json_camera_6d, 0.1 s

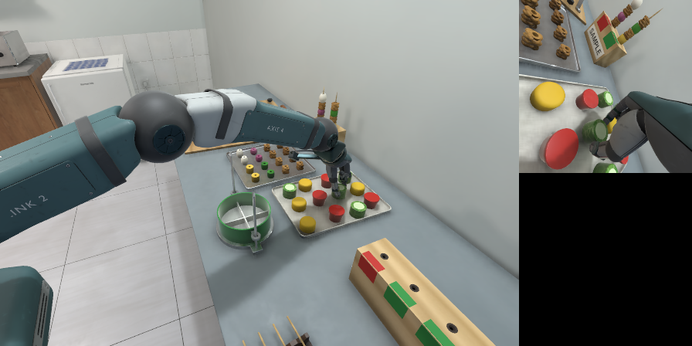R 233 42 772, 21 88 43, 58 -47 67, 21, tips 15 21 124, 15 71 126, 7 43 70. Base. Camera 1382, -2 -81 -58
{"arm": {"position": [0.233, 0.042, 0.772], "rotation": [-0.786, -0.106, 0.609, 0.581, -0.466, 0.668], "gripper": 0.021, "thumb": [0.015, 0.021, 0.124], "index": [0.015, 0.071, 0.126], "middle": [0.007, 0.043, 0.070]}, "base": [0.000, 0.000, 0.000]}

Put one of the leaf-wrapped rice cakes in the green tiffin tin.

{"arm": {"position": [0.232, 0.009, 0.748], "rotation": [-0.787, -0.107, 0.608, 0.580, -0.466, 0.668], "gripper": 0.006, "thumb": [0.015, 0.025, 0.124], "index": [0.015, 0.067, 0.125], "middle": [0.007, 0.043, 0.070]}, "base": [0.000, 0.000, 0.000]}
